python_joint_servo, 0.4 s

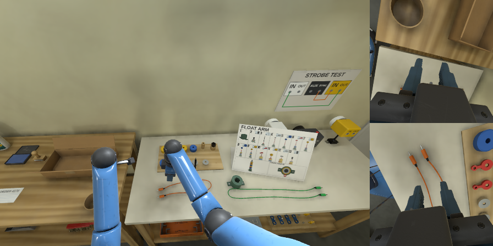R joints -28 27 79 6 -102 -57, 537 49 143, 1 12 -99, 100 -7 0, 34. L joints 6 10 120 -15 -113 85, 497 311 233, 24 26 -93, 95 12 28, 34. Torso joints 745. Base. Camera 114 -4 888, 74 -4 -67, -5 -100 0
right.servo_j([-0.483, 0.477, 1.370, 0.102, -1.788, -0.989])
right.gripper.move(0.034)
left.servo_j([0.101, 0.169, 2.094, -0.260, -1.974, 1.492])
left.gripper.move(0.034)
torso.move(0.745)
base.move(0.000, 0.000, 0.000)

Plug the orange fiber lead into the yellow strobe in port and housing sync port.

right.servo_j([-0.556, 0.548, 1.187, 0.126, -1.679, -1.123])
left.servo_j([0.097, 0.170, 2.093, -0.263, -1.975, 1.489])
